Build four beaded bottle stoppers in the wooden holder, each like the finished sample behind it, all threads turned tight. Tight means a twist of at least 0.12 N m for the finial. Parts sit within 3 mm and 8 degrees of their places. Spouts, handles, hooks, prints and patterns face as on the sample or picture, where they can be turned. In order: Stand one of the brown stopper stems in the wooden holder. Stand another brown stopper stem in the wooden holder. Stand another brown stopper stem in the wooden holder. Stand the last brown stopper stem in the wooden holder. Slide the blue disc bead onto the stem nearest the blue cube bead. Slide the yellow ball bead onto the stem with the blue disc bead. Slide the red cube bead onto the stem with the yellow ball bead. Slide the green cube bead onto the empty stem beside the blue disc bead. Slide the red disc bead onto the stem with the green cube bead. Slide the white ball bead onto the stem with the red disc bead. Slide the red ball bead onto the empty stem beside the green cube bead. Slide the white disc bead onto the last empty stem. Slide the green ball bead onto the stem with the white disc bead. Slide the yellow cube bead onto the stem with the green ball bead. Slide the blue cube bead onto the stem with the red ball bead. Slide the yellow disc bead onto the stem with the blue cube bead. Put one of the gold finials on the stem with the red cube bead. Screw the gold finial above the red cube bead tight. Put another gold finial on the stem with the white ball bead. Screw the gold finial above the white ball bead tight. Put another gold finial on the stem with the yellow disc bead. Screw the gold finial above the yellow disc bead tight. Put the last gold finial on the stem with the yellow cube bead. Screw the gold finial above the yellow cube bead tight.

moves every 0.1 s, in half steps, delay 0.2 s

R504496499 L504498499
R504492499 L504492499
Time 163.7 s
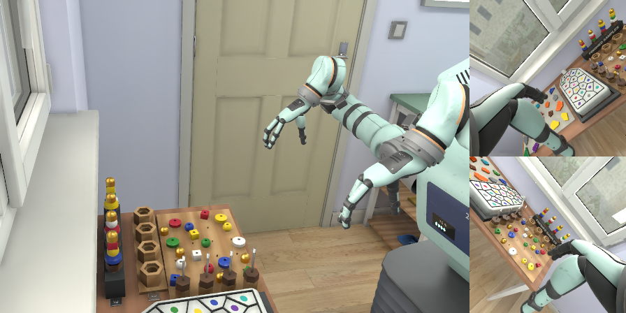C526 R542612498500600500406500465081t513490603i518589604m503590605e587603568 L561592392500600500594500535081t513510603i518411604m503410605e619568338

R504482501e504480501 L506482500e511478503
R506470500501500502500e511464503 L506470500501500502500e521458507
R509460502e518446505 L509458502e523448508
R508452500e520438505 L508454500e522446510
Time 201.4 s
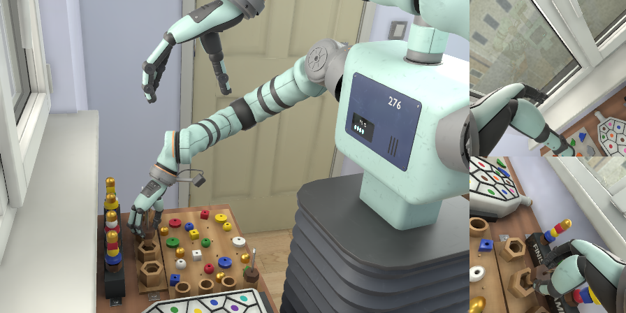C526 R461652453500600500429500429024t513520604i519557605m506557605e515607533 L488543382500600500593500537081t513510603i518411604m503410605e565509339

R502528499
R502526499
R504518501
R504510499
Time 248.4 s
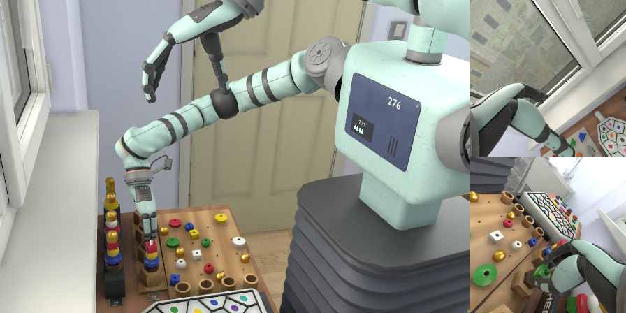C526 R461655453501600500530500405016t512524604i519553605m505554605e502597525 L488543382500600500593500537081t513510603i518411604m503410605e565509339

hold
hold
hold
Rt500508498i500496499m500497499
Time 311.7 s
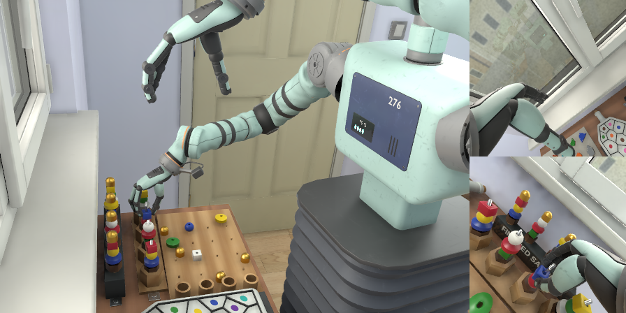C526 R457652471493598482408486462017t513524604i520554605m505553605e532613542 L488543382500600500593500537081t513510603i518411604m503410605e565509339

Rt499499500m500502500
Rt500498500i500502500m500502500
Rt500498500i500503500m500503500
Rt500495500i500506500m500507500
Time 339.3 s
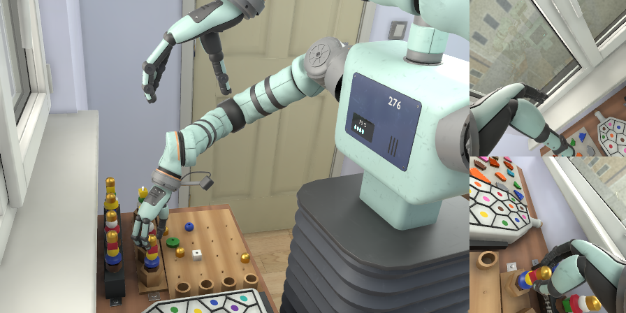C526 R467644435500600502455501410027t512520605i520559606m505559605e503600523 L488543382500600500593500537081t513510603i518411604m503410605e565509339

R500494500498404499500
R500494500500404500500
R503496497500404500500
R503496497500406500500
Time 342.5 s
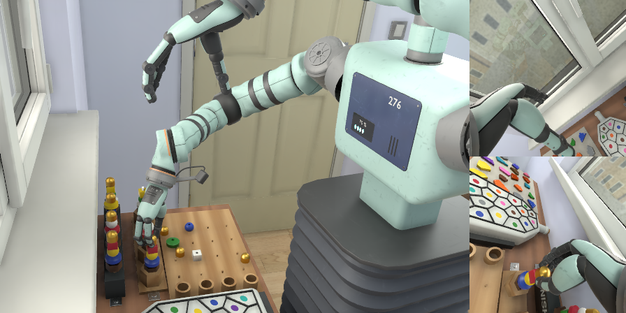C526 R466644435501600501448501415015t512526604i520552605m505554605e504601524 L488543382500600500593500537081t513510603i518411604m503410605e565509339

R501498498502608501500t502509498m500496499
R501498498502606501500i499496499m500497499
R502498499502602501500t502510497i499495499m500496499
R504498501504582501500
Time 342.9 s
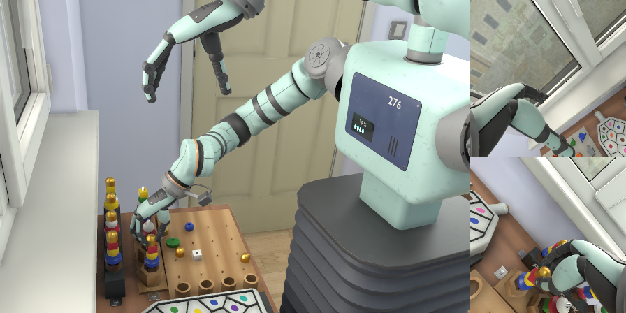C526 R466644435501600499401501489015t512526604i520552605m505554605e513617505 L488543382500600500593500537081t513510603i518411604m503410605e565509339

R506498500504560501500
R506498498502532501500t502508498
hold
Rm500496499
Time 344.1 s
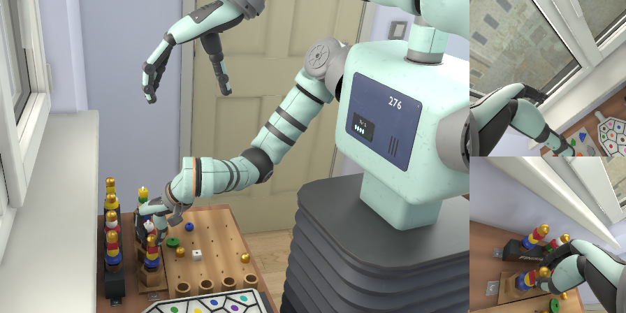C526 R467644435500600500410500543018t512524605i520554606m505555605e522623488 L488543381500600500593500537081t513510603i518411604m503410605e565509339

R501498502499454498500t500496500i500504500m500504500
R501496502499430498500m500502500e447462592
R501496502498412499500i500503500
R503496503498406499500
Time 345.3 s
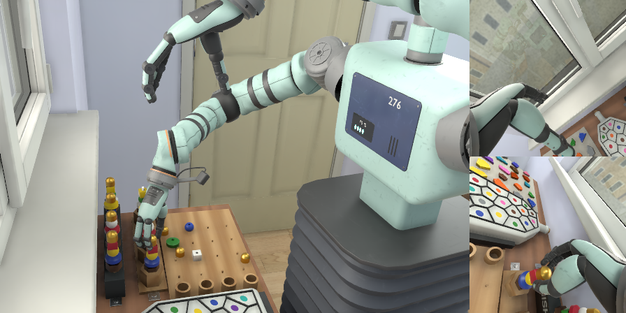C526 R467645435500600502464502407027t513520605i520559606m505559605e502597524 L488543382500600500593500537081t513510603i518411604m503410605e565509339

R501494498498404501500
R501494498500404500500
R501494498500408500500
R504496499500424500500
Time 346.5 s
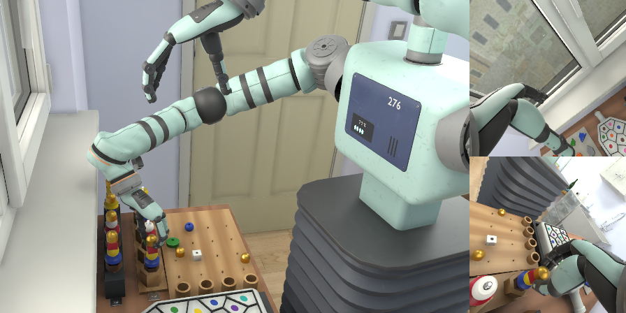C526 R466644435500600500583500445027t513520605i520559606m505559605e492590499 L488543382500600500593500537081t513510603i518411604m503410605e565509339

Rt500505500
Rt500502500i500499500m500498500
Rt500506498i499498499m500498499
Rt501511497i499496499m500497499
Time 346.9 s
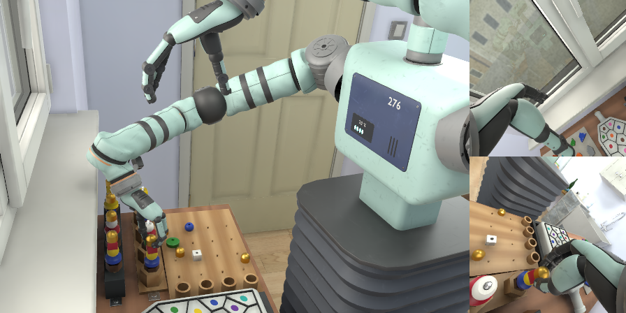C526 R466644435500600500583500445018t513523605i520554605m505555605e492590499 L488543382500600500593500537081t513510603i518411604m503410605e565509339

R502498501500502500500t501508498
R502498501500516500500t501508498i499495499m500497499
R502496501500532500500t501510497i499494498m500495498
R504496501500548500500t501511497i499493498
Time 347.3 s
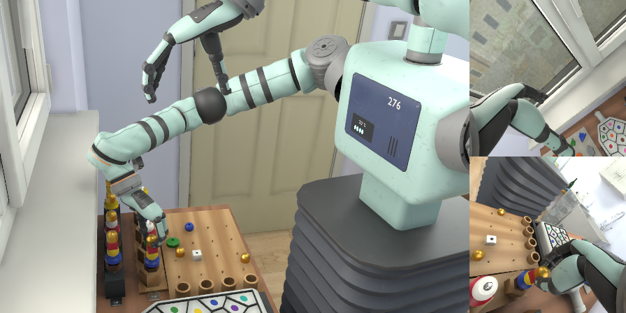C526 R466644435500600500582500443016t513526604i520554605m505555605e492590499 L488543382500600500593500537081t513510603i518411604m503410605e565509339

R502498501500566500500t501513496i499492498m500493498
R502498501500584500500t502515495i499491497m500493497
R502498501500596500500t502517494i499491497m499492497
R502498501500602500500t503518494i498490497
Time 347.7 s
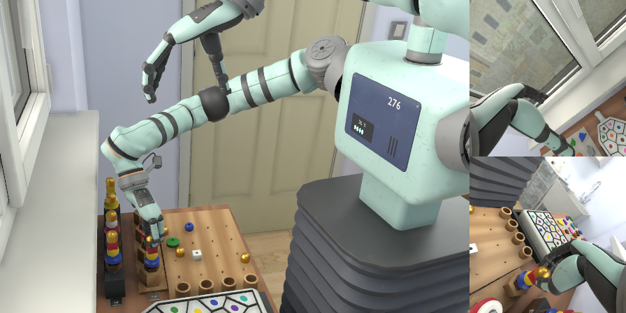C526 R466644435500600501550501414015t512526604i520553605m505554605e494592509 L488543382500600500593500537081t513510603i518411604m503410605e565509339

R504498501499604502500i498491497e524508549
R504498499499604502500
R504498499500604500500t503516494
R504498499500606500500e524552481
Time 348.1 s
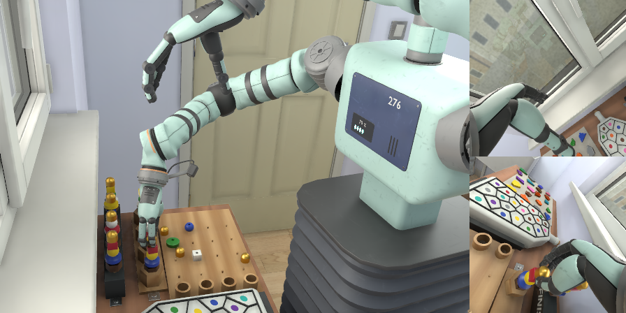C526 R466644435500600501475501403014t512526604i520553605m504553604e499594523 L488543382500600500593500537081t513510603i518411604m503410605e565509339

R502498499501606502500t503515495m501493497
R501498498501606502500i498492497
R501498498502606501500t502514496m500494498
R502498499502606501500
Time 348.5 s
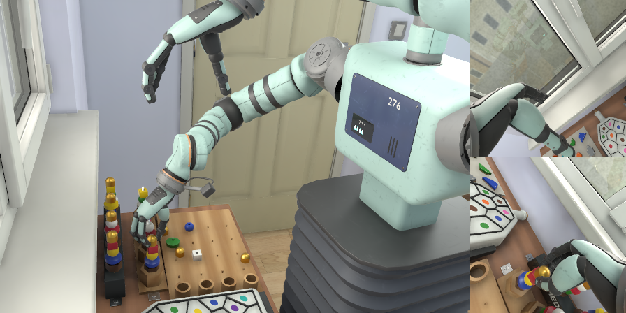C526 R466644435501600499409501459014t512526604i520553605m505553604e506607517 L488543382500600500593500537081t513510603i518411604m503410605e565509339

R502498499503602503500
R504498499504584501500
R504498499504560501500
R504498499502532501500
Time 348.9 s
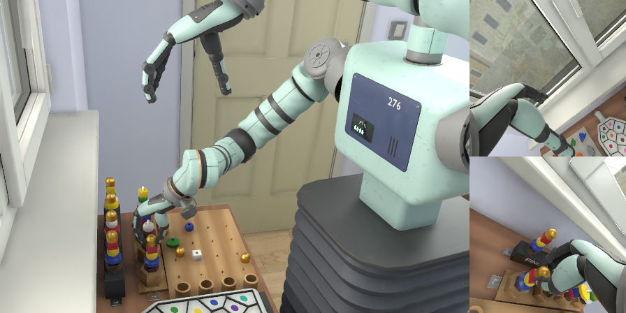C526 R466644435501600499403501524015t512526604i520553605m505553605e512617501 L488543382500600500593500537081t513510603i518411604m503410605e565509339

R504498501502510501500
Ri499492498
hold
Rt503514496
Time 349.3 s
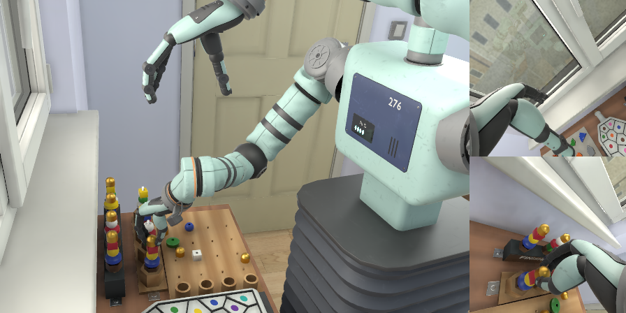C526 R466644435500600500410500544015t512526604i520553605m505553605e519622489 L488543382500600500593500537081t513510603i518411604m503410605e565509339

Rt502510497i499494498m500496498
Rt501503499i500498499m500499499
R502498499500498500500t500499500i500501500m500501500
R502498501500494500500t500499500i500501500m500501500
R501498502500486500500t500498500i500502500m500502500
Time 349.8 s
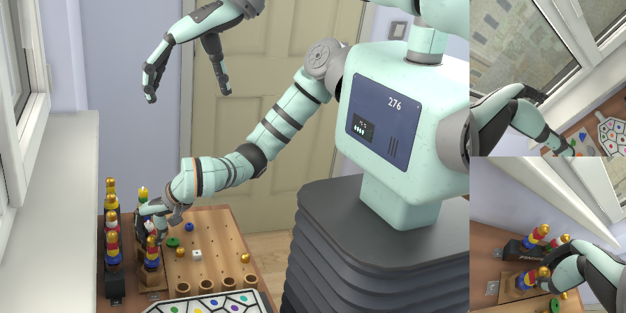C526 R467644435500600500410500543017t512525604i520554605m504554604e519621489 L488543381500600500593500537081t513510603i518411604m503410605e565509339

R501498502500470500500t500498500i500502500m500502500
R501498502500454500500t500496500i499504500m500504500e460470563
R501496502499432498500t500497500i500502500m500503500
R503496503499412498500t500497500i500502500
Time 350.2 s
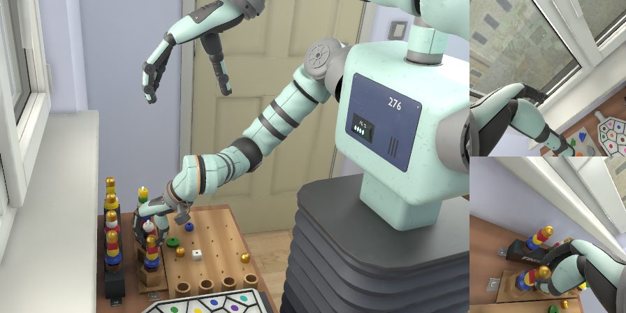C526 R466645435500600501403499523022t512522604i520557605m504557605e514618498 L488543381500600500593500537081t513510603i518411604m503410605e565509339

R503496503498404499500
R501496504498404499500m501500500
R501496502498404499500
R500494500498402499500
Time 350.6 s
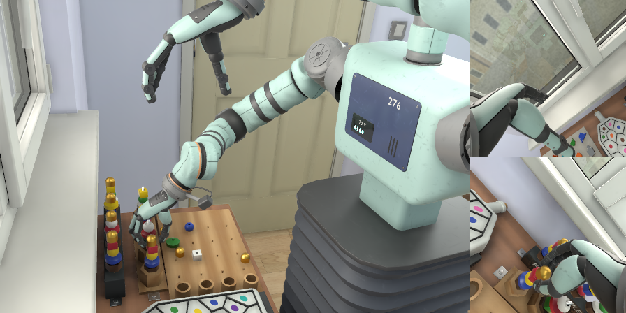C526 R467645435500600501407501463026t512520604i520558605m505559605e506609514 L488543382500600500593500537081t513510603i518411604m503410605e565509339

R500494500499404498500
R500496500499404498500
R500496500498404499500
R498494501498406499500
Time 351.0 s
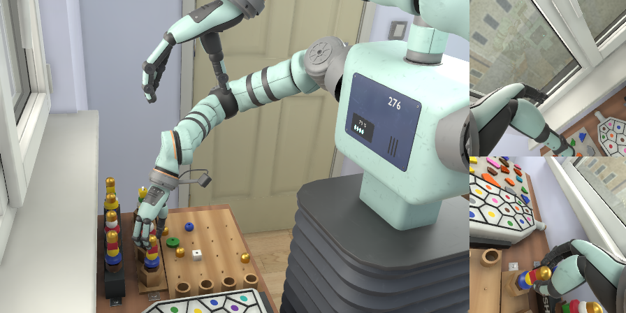C526 R467645435501600502464502407026t512520604i520559605m505559605e499593524 L488543382500600500593500537081t513510603i518411604m503410605e565509339

R500494500498404499500
R501494498498404499500
R501496498498404501500
R501496498500408500500
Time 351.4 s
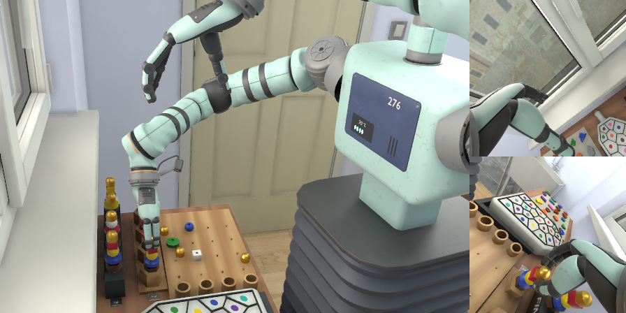C526 R466645435500600501527501404026t512520604i520559605m505559605e496590519 L488543382500600500593500537081t513510603i518411604m503410605e565509339

R502496499500424500500
R504496499500446500500
R504496499502470501500
hold
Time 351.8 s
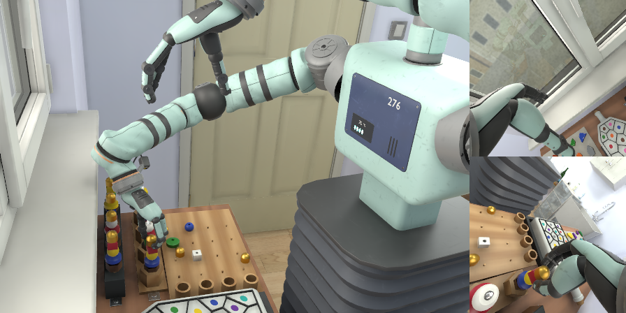C526 R466644435501600499578499438026t512520604i520559605m505559605e492589504 L488543382500600500593500537081t513510603i518411604m503410605e565509339

hold
hold
hold
Re510520491
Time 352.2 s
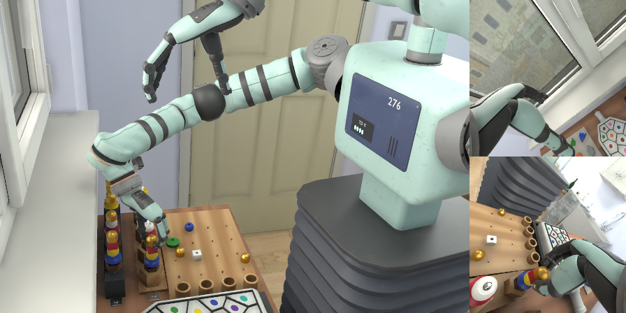C526 R466644435500600501583500445026t512520604i520559605m505559605e491588499 L488543382500600500593500537081t513510603i518411604m503410605e565509339

Re517536487
R504498501500500500500e518538484
Re519536480
Re517530479
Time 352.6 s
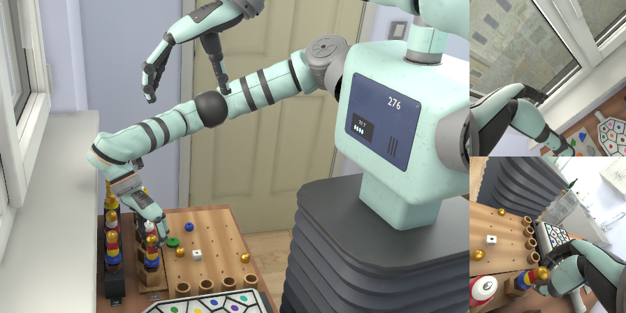C526 R466644435500600500583500445026t512520604i520559605m505559605e493592499 L488543382500600500593500537081t513510603i518411604m503410605e565509339

hold
hold
R500496500
hold
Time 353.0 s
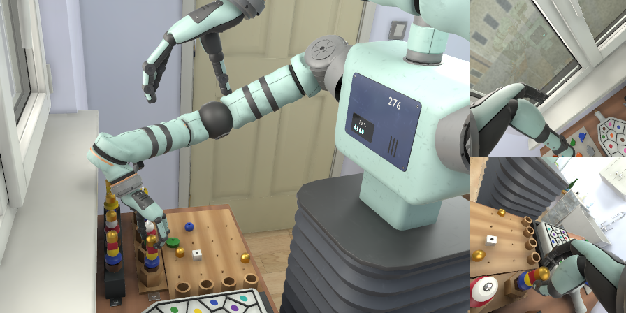C526 R466644435500600501583500445026t512520604i520559605m505559605e496598496 L488543382500600500593500537081t513510603i518411604m503410605e565509339

hold
Rt501504500i500496500m500497500
Rt501505500m500496500
Ri500496500
Rt500504500i500496500m500496500
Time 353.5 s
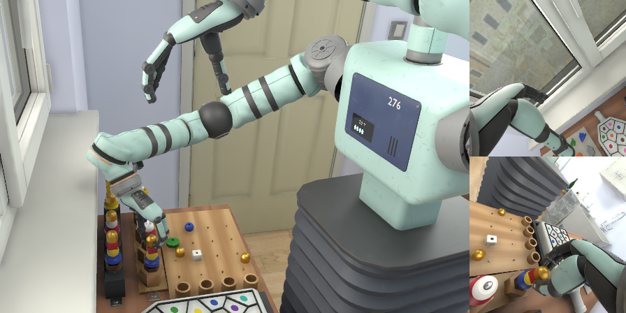C526 R466644435500600501583500445021t513522604i520556605m505557605e496598496 L488543382500600500593500537081t513510603i518411604m503410605e565509339

Rt500505499i500498500m500499500
Rt501512496i499494498m500496498
Rt502519493i498491497m499493497
Rt502517494
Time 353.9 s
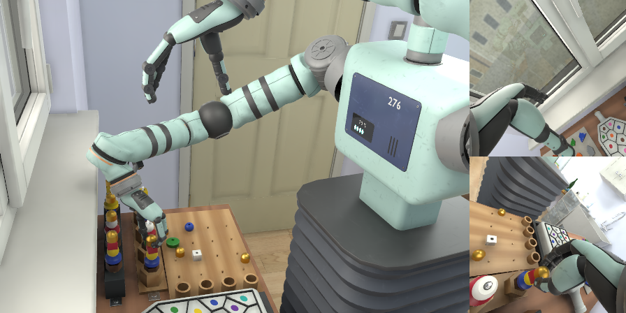C526 R466644435500600501583500445016t513525604i520555605m505554604e496598496 L488543382500600500593500537081t513510603i518411604m503410605e565509339

R502496501500506500500t502517494i498489496m500492497
R502496501500520500500
R502496501500536500500
R502496501500554500500t502513496i499492498m500495498
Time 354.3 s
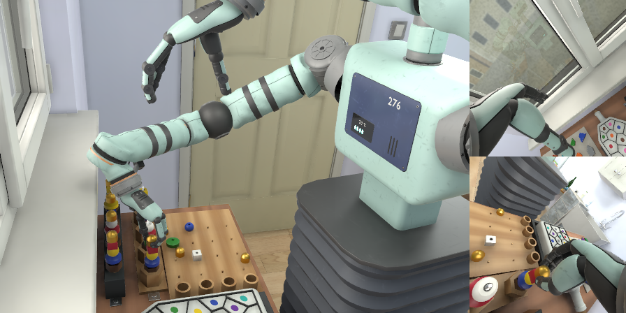C526 R466644435500600501581500441014t512527604i520554605m505553604e496598496 L488543382500600500593500537081t513510603i518411604m503410605e565509339

R504496501500572500500t502511497m499496499e531536551
R502498501501588502500t503513496m499495498
R502498501501598502500t503515495i499491497m499494498
R504498501498602501500t503517494i499490497m500493497e547536549
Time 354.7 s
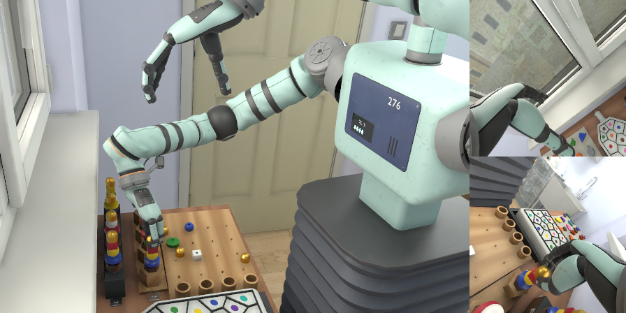C526 R466644435501600501545501411015t512526604i520554605m505553604e500604506 L488543382500600500593500537081t513510603i518411604m503410605e565509339

R504498501498604501500
R504498499500604500500e545538512
R504498499501604502500i498490497
R502498499501604502500e545548462
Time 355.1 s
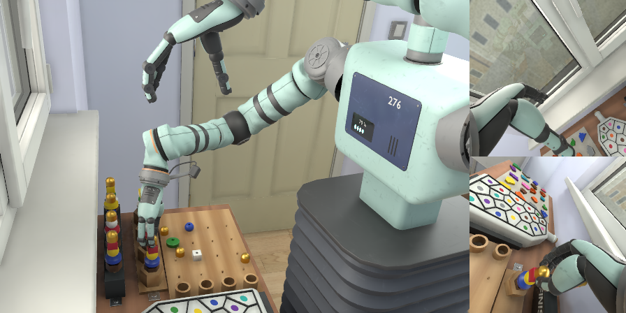C526 R466644435501600501469501405014t512526604i520554605m505553604e510611517 L488543382500600500593500537081t513510603i518411604m503410605e565509339

R503498497501604502500
R503498497502606501500
R502498499502606499500
R504498499502606499500t504516495m500494498e527518399
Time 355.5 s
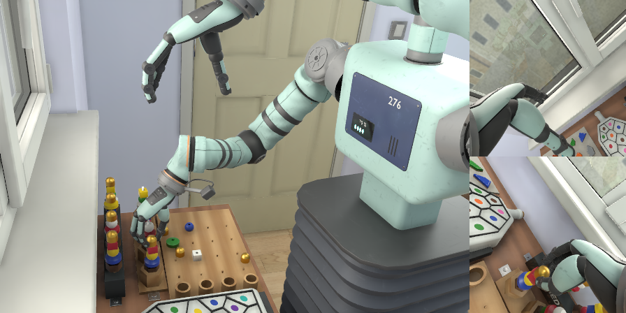C526 R466644435500600499410500455014t512526604i520554605m505553604e520621510 L488543382500600500593500537081t513510603i518411604m503410605e565509339

R506498498504596501500e513502407
R504498499504576501500t504515495
R504498499504550499500t503515495
R504498499504522499500
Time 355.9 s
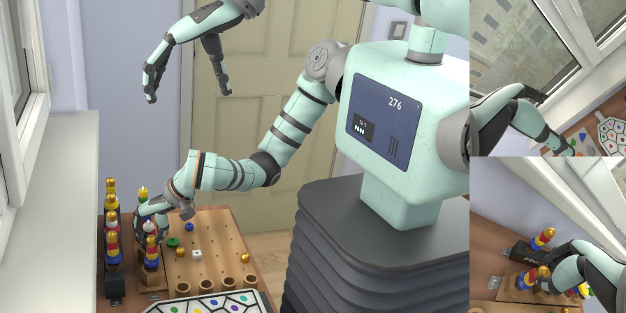C526 R466644435500600499406501535015t513526604i520554605m506553604e530627484 L488543381500600500593500537081t513510603i518411604m503410605e565509339

Rt503514495i499491497
Rt502510497i499493498m499497499
R502498499500500500500t502509497
hold
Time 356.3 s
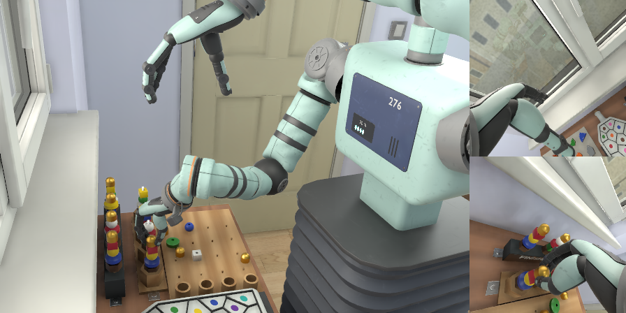C526 R466644435500600500410500544015t513526604i520554605m506553604e531626480 L488543382500600500593500537081t513510603i518411604m503410605e565509339

hold
Rt501506499i499496499m500498500
R502498501500498500500t500501500i500499500m500499500
R502498501500494500500t500499500i500501500m500501500
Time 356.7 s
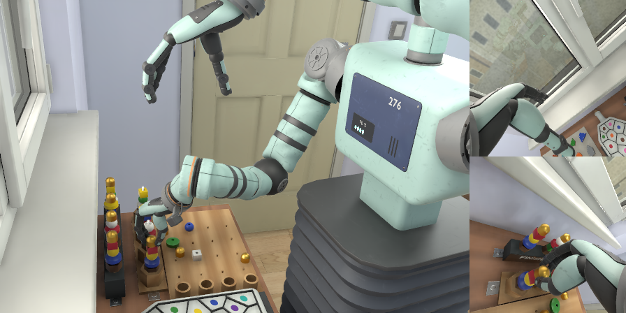C526 R466644435500600500410500544015t513525604i520554605m505553604e531626480 L488543381500600500593500537081t513510603i518411604m503410605e565509339

R502498501500486500500t500499500i500502500m500502500
R501498502500470500500t500498500i500502500m500503500e479498543
R501498502500452500500t500498500i500503500m500503500e460492572
R501496504500432500500t500497500i500503500m500503500
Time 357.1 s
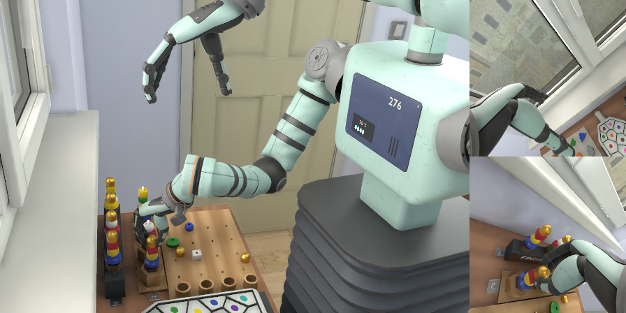C526 R467644434500600500407500536019t512524604i520556605m505554605e531627482 L488543381500600500593500537081t513510603i518411604m503410605e565509339

R501496504499414498500e443468614
R501496504499404498500t500498500m500502500
R501496504498402499500
R502496501498404499500
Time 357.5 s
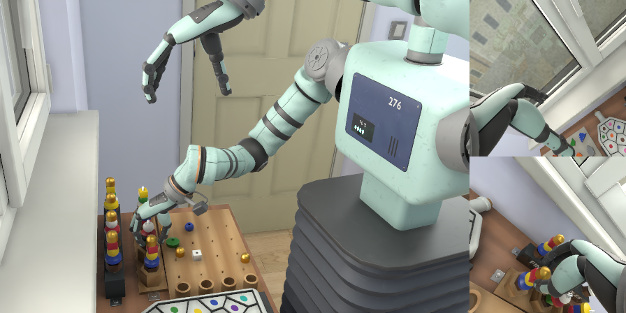C526 R466645435500600501402500481024t512521604i520559605m505557605e521623501 L488543382500600500593500537081t513510603i518411604m503410605e565509339

R502496501498404499500m501501501
R500494500498404499500
R498494501498404499500e463452517
R498494501499404498500t501499500
